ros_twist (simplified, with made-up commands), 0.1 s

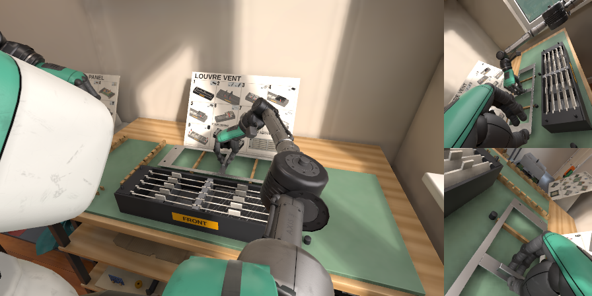R 684 -131 43, 1 7 -100, 15 99 7, 5, tips 15 36 124, 23 56 125, 7 56 125, -10 40 62, -21 39 56. L 517 201 268, 5 -20 -98, -26 94 -21, 11, tips 16 -34 124, 23 -60 125, 7 -60 125, -10 -40 66, -22 -39 60. Base. Camera 24 -216 499, 84 12 -52, 14 -99 -1

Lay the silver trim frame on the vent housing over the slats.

right_twist: {linear: {x: 0.001, y: 0.001, z: 0.052}, angular: {x: 0.00, y: 0.00, z: 0.00}}
right_gripper: {position: 0.000}
right_thumb: {thumb_x: 0.000, thumb_y: 0.000, thumb_z: 0.000}
right_index: {index_x: 0.000, index_y: 0.000, index_z: 0.000}
right_middle: {middle_x: 0.000, middle_y: 0.000, middle_z: 0.000}
right_ring: {ring_x: 0.009, ring_y: -0.001, ring_z: -0.017}
right_little: {little_x: -0.007, little_y: -0.010, little_z: -0.008}
left_twist: {linear: {x: 0.000, y: 0.000, z: 0.000}, angular: {x: 0.00, y: 0.00, z: 0.00}}
left_gripper: {position: 0.011}
left_thumb: {thumb_x: 0.000, thumb_y: 0.000, thumb_z: 0.000}
left_index: {index_x: 0.000, index_y: 0.000, index_z: 0.000}
left_middle: {middle_x: 0.000, middle_y: 0.000, middle_z: 0.000}
left_ring: {ring_x: 0.000, ring_y: 0.000, ring_z: 0.000}
left_little: {little_x: 0.000, little_y: 0.000, little_z: 0.000}
cmd_vel: {linear: {x: 0.000, y: 0.000}, angular: {z: 0.00}}
